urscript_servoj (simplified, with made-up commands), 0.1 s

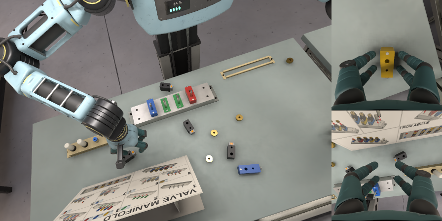R joints 41 76 -54 125 -106 86 -34, 374 -299 170, 0 0 -100, -18 -98 0, 35, tips 18 -25 131, 19 25 131, -19 25 131, -19 -25 131. L joints 57 42 -74 46 -103 68 59, 546 409 23, 0 0 -100, 56 83 0, 46, tips 19 31 131, 19 -31 131, -19 -31 130, -19 31 131. Torso joints 848. Base. Camera 592 -168 763, -45 1 -89, 29 95 -14
right: servoj([0.7146, 1.3344, -0.9499, 2.1852, -1.8503, 1.4927, -0.5886])
right: rq_move(176)
right: set_thumb([0.018, -0.025, 0.131])
right: set_index([0.019, 0.025, 0.131])
right: set_middle([-0.019, 0.025, 0.131])
right: set_ring([-0.019, -0.025, 0.131])
left: servoj([0.9964, 0.7270, -1.2909, 0.8028, -1.8004, 1.1909, 1.0317])
left: rq_move(151)
left: set_thumb([0.019, 0.031, 0.131])
left: set_index([0.019, -0.031, 0.131])
left: set_middle([-0.019, -0.031, 0.130])
left: set_ring([-0.019, 0.031, 0.131])
set_torso([0.848])
set_base([0.000, 0.000, 0.0000])

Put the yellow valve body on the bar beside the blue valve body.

right: set_index([0.019, 0.026, 0.131])
left: rq_move(185)
left: set_thumb([0.019, 0.020, 0.131])
left: set_index([0.019, -0.020, 0.131])
left: set_middle([-0.019, -0.020, 0.130])
left: set_ring([-0.019, 0.020, 0.131])
set_base([0.000, 0.000, -0.0001])
